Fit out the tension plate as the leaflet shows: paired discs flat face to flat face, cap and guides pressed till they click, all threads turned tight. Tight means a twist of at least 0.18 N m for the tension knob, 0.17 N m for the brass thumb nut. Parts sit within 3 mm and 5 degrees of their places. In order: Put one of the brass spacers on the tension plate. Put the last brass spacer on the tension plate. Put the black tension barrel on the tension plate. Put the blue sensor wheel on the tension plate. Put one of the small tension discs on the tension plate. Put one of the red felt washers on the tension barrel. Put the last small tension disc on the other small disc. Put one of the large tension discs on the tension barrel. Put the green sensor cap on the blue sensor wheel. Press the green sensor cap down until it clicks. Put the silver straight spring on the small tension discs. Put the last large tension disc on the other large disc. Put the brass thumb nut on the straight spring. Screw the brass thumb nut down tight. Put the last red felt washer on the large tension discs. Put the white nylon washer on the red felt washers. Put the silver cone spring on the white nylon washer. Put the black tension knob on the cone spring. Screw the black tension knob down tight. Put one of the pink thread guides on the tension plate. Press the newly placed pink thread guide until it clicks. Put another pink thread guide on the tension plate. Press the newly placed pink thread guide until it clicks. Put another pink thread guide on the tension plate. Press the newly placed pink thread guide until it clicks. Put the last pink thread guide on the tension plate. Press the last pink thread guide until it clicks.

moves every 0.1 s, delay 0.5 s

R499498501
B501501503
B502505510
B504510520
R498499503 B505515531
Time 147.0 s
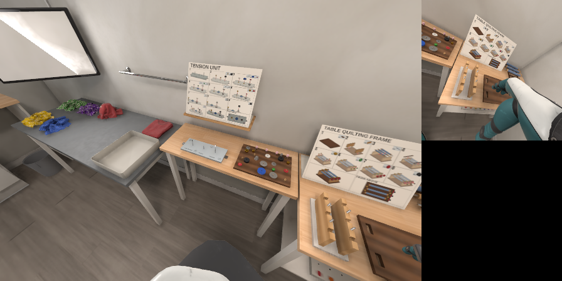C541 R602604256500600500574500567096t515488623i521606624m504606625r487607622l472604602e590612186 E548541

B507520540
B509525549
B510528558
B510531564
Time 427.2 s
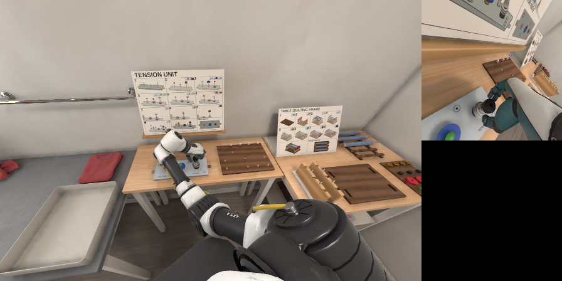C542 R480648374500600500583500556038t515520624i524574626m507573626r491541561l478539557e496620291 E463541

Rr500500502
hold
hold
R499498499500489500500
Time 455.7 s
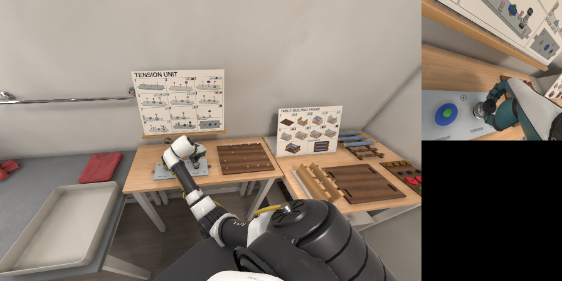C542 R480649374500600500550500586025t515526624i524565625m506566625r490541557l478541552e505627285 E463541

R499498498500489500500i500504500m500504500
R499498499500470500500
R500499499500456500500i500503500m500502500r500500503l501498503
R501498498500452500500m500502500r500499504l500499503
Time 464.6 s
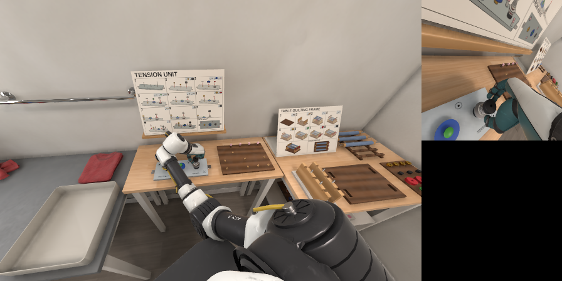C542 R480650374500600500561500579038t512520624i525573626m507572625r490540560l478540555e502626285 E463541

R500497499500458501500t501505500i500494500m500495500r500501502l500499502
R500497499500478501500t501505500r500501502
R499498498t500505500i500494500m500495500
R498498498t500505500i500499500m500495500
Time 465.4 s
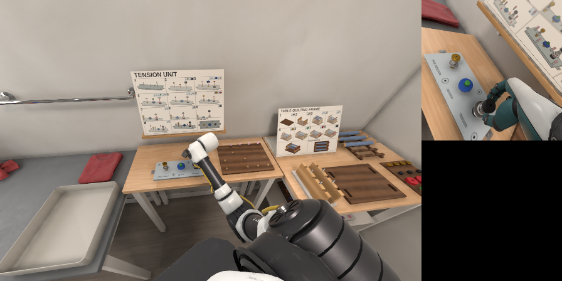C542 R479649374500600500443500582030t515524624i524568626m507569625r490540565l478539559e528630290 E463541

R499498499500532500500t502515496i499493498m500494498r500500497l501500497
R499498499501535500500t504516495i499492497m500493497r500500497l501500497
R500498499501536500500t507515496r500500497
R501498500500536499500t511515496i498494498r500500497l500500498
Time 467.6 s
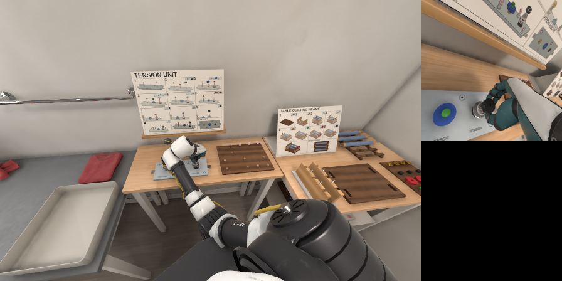C542 R480649374500600500549500587022t510528623i525566626m506564624r490543556l478542551e502626285 E463541

Rt499500500i499500500m500499500
Rt500498500i500502500m500502500
Rt501496500i500504500m500504500
Rt504492500i500509499m500509500r500499502l500499501
Rt506492501i500507500m500510501r500497503l500500503
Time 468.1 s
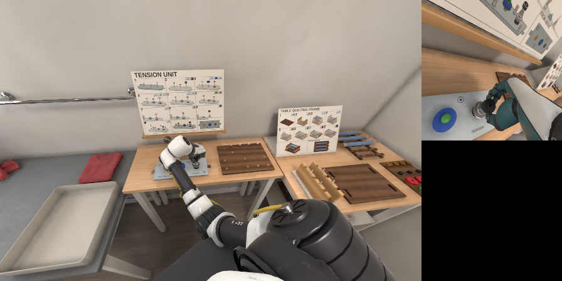C542 R480649374501600500554499584022t509528623i525566626m506565624r490543556l478542551e502626285 E463541

Rt505495501i500504500m500506501r500498506l500499503
Rt503499500m500501500r500499504l501498506
R500498499t502501500i499499500m500499500
Rr500500502l500500503
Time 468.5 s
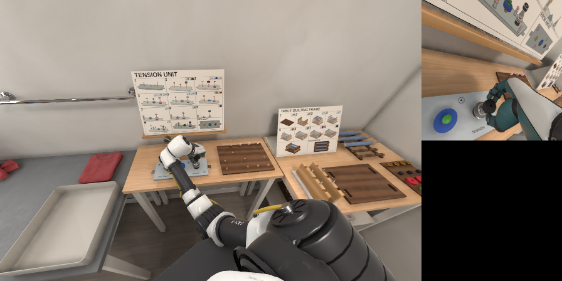C542 R479649374500600500554499584029t508525623i524569626m506568625r490543556l478542551e502626285 E463541

Rr500500502l500500502
Rr500500502
Rr500500502
Rr500500502
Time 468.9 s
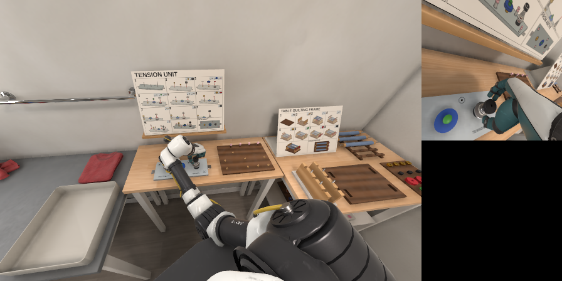C542 R479649374500600500554500584041t514519624i524575625m506575625r490540562l479539557e502626286 E463541

Rr500500502
hold
R501493498t500504500i500495500m500495500
R501483498500498500500
R509478502500493500500t500504500i500495500m500495500
R525481506500487500500t500503500i500495500m500495500
R541492510500484500500t500503500m500496500
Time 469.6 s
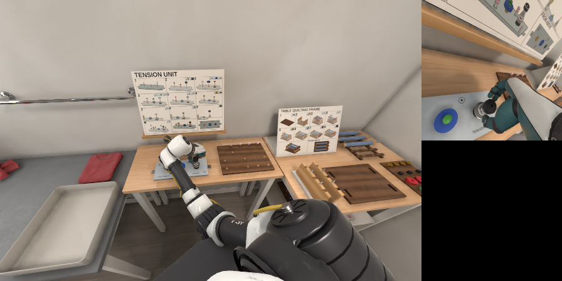C542 R479649374500600500554500584040t515519624i524574625m506575625r490540566l478539559e502625286 E463541

R549502512500484500500t500503500
R550510513500485500500t500503500
R550516513500486500500i500498500m500498500
R548520514500486500500t500507499i500496499m500496499r500500498l501500499
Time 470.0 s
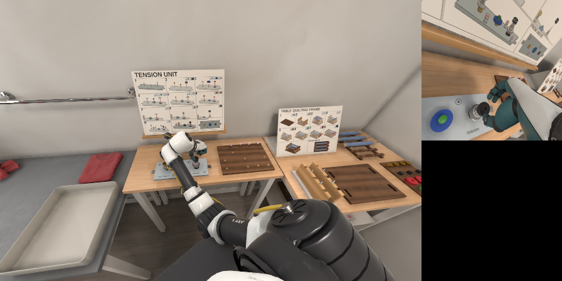C542 R483643375500600500548500588031t515523624i523569625m506569625r490540566l478539559e503625287 E463541

R546521516501485500500t500501500i500499500m500499500r499500500l501500500
R544518521501484500500i500501500m500501500
R542512528500483501500r500500501l500500501
R539501535500483501500
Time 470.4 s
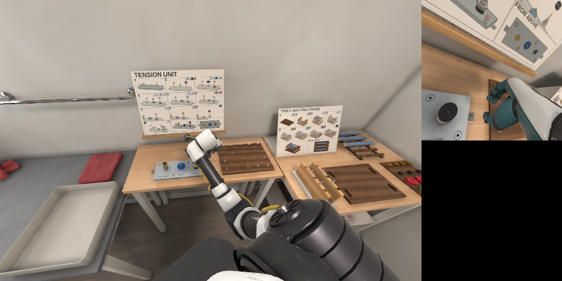C542 R505647382500600500524500597024t515527624i523565625m506565625r490540566l478539559e534629292 E463541

R534489540501484500500i500501500
R526481542501483500500
R518480541501482500500
R508486534501482500500
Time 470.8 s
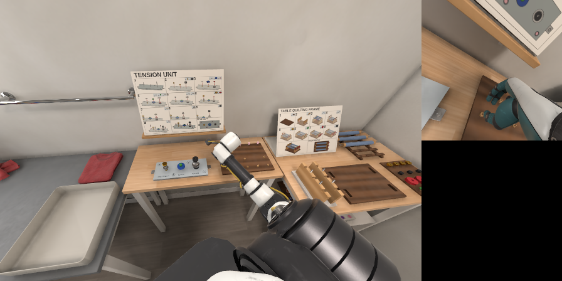C542 R525655392500600500500500600021t515528624i524564625m506565625r490540566l479539559e562620297 E463541

R496497521501482500500
R490508511501482500500
R492514503501485500500
R495513499500489500500
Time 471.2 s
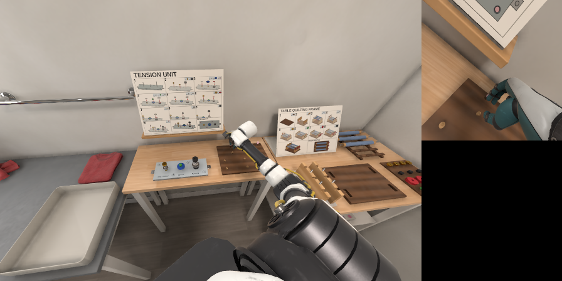C542 R536650409500600500474500597022t515528624i524565625m506565625r490540566l479539560e566608309 E463541

R498506498
hold
hold
hold
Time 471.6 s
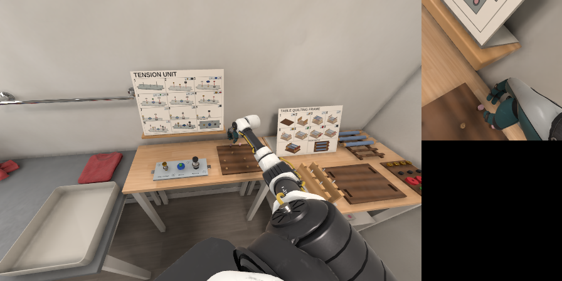C542 R535651415500600500453500588022t515528624i524565625m506565625r490540566l479539560e560605315 E463541

hold
R499502498
R499506498
R499509497
R500509498
R500507498
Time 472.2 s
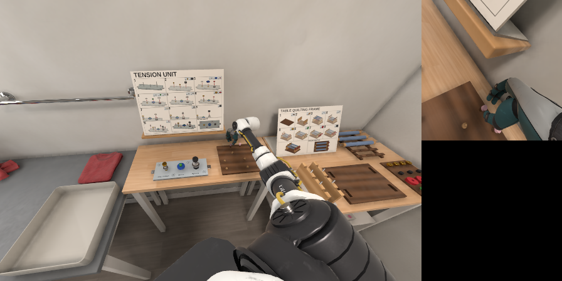C542 R534654415500600500447500585022t515528624i524565625m506565625r490540566l479539560e557605316 E463541

R500504499t500504500i500496500m500495500
R500502498
R499500498t500504500i500495500m500495500
R499499498t500504500i500495500m500495500
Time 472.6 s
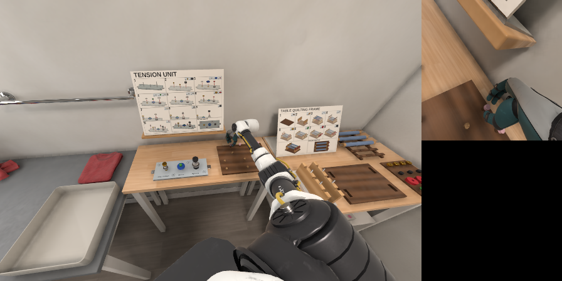C542 R534658415500600500447500585022t515528624i524565625m506565625r490540566l479539560e556606316 E463541

Ri500495500m500495500
Rt500503500i500495500m500495500
Rt500499500i500495500m500500499
Ri500495500m500501499
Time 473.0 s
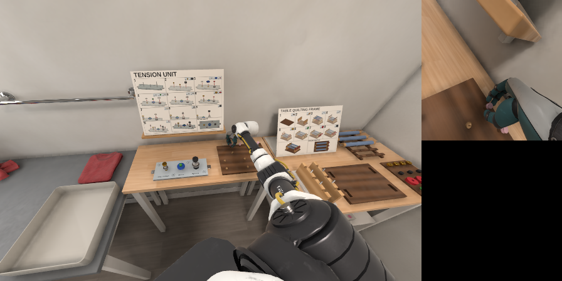C542 R534661415500600500447500585014t515532624i524561625m506560625r490540566l479539560e555607316 E463541

Rt500502499i500499499m500498499
Rt500508498i499499499m500495499r500500499l500500499
Rt501509498r500500497l500500497
Ri499497499
